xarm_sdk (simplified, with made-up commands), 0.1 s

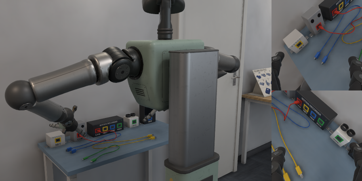R 514 -265 937, 72 39 -57, 65 -66 37, 126, tips 0 -74 145, 23 103 129, 0 74 146, -23 99 132. L 514 246 936, 72 -40 -56, -65 -66 -37, 126, tips 0 75 145, 23 -100 131, 0 -74 147, -23 -103 129. Base. Camera -818 795 1423, 79 -58 -20, -59 -80 -1
right.set_servo_cartesian([514.3, -265.1, 936.7, 147.0, -46.7, 70.2])
right.set_gripper_position(850)
right.move_thumb(0.0, -74.4, 145.3)
right.move_index(23.0, 102.8, 129.0)
right.move_middle(0.0, 74.1, 146.4)
right.move_ring(-23.0, 99.3, 132.1)
left.set_servo_cartesian([513.8, 245.6, 935.6, -146.7, -47.7, -70.5])
left.set_gripper_position(850)
left.move_thumb(0.0, 75.0, 145.2)
left.move_index(23.0, -100.0, 131.5)
left.move_middle(0.0, -73.6, 146.9)
left.move_ring(-23.0, -102.9, 129.0)
base.move(0.0, 0.0, 0.0)

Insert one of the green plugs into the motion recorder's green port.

right.set_servo_cartesian([513.1, -259.0, 935.9, 147.8, -46.8, 70.6])
right.move_thumb(0.0, -73.4, 144.3)
right.move_index(23.0, 102.8, 129.2)
right.move_middle(0.0, 72.1, 146.4)
right.move_ring(-23.0, 102.3, 129.1)
left.set_servo_cartesian([512.0, 244.8, 934.8, -145.6, -46.4, -72.8])
left.move_thumb(0.0, 74.0, 145.2)
left.move_index(23.0, -102.6, 129.0)
left.move_middle(0.0, -73.4, 147.1)
left.move_ring(-23.0, -102.9, 129.1)
base.move(-0.1, 0.0, 0.0)
